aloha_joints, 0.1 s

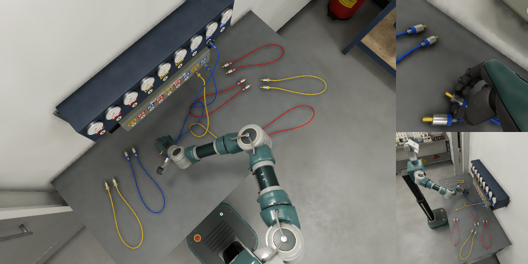R joints 64 35 -108 83 -161 42 -84, 591 -107 16, 5 10 -99, 100 -4 4, 24, tips 14 27 124, 24 66 126, 6 66 125, -9 41 66, -21 39 60. Torso joints 868. Base. Camera 320 -83 1322, 16 -15 -97, -68 -73 0
[1.120, 0.617, -1.877, 1.454, -2.809, 0.728, -1.466, 0.25, 0.014, 0.027, 0.124, 0.024, 0.066, 0.126, 0.006, 0.066, 0.125, -0.009, 0.041, 0.066, -0.021, 0.039, 0.060, 0.868, 0.000, 0.000, 0.000]

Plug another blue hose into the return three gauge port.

[1.112, 0.615, -1.866, 1.442, -2.808, 0.747, -1.444, 0.25, 0.015, 0.027, 0.124, 0.024, 0.066, 0.126, 0.006, 0.067, 0.125, -0.009, 0.041, 0.066, -0.022, 0.039, 0.060, 0.868, 0.000, 0.000, 0.000]
